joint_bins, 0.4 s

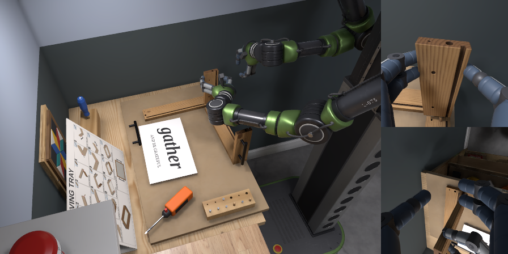R joints 2 -44 136 -64 -79 -95, 226 -381 1076, 11 -41 -91, -14 90 -42, 35, tips 0 -27 145, 12 26 146, -12 26 146. L joints -48 23 51 84 -78 -7, 355 -371 1061, 5 -98 -21, -100 -5 0, 53, tips 0 32 144, 12 -38 147, -12 -38 146. Torso joints 827. Base. Camera 709 565 1951, -17 -62 -77, -96 29 -3

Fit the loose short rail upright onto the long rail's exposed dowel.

128 128 128 128 128 128 72 128 128 128 128 128 128 128 128 128 127 122 135 129 133 129 77 128 128 129 128 128 128 128 128 128 128 128 128 128
